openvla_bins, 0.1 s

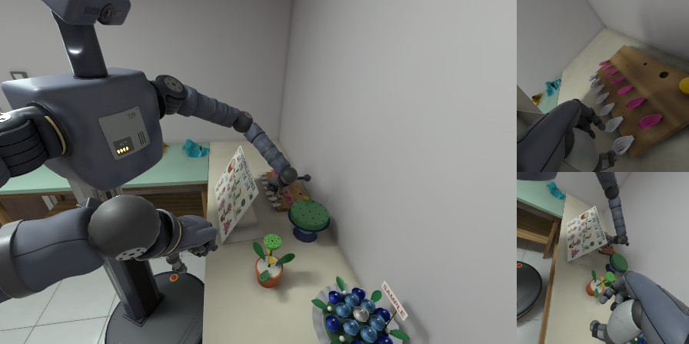R -137 174 460, -5 84 54, 38 -48 79, 17, tips 15 24 124, 16 69 125, 6 43 74, -10 40 66, -21 39 60. L 92 119 1152, -14 83 54, 21 55 -81, 21, tips 15 -21 125, 15 -72 125, 6 -43 74, -10 -40 66, -22 -40 59. Base. Camera 802, 5 -84 -53

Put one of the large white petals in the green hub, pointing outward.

128 128 128 128 128 128 46 128 128 128 128 128 128 128 128 128 128 128 128 128 128 128 128 129 128 128 128 128 57 128 128 128 128 128 128 128 128 128 128 128 128 128 128 128 128 128 128
